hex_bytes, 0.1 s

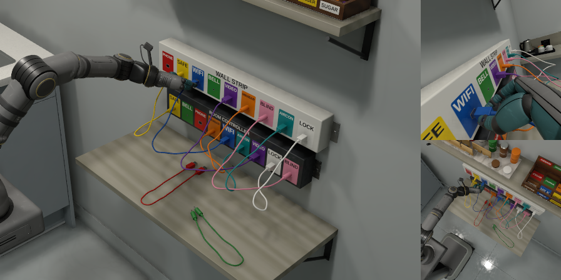R -28 860 1602, 65 44 62, 70 -1 -72, 4, tips 12 28 104, 13 51 105, 5 37 53. Base. Camera 1139, 2 55 83, 100 -3 0

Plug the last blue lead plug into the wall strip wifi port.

8007F87FA80B8E280DFFF800800800800800800800800800800800800
